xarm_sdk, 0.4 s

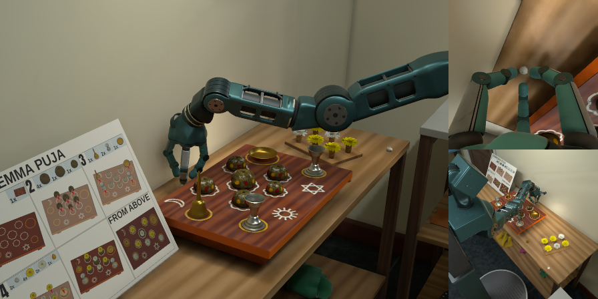R 677 275 40, 9 0 -100, -100 1 -9, 25, tips 0 -21 153, 18 10 153, -18 10 153. Base. Camera -166 1531 763, 46 -79 -40, -86 -51 3
arm.set_servo_cartesian([677.1, 275.3, 40.4, -174.6, 0.0, -90.3])
arm.set_gripper_position(142)
arm.move_thumb(0.0, -20.7, 152.7)
arm.move_index(18.0, 10.4, 152.7)
arm.move_middle(-17.7, 10.2, 152.7)
base.move(0.0, 0.0, 0.0)

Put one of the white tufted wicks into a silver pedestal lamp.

arm.set_servo_cartesian([677.0, 275.9, 36.7, -174.4, 0.0, -90.3])
arm.set_gripper_position(141)
arm.move_thumb(0.0, -20.8, 152.7)
arm.move_index(17.7, 10.3, 152.7)
arm.move_middle(-17.8, 10.4, 152.7)
